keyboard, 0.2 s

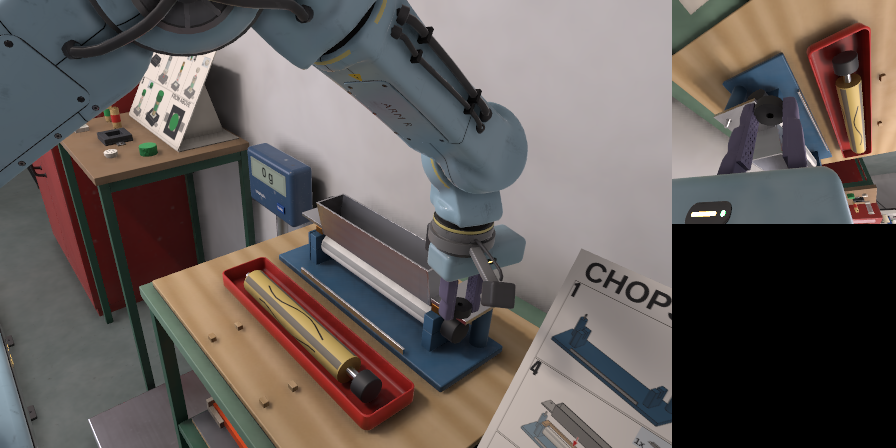R 137 377 479, 0 100 0, -91 0 -40, 25. Base. Camera 533, 0 49 87, 100 -1 0

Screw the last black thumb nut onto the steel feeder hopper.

> d23 r25 w34 e10 x25
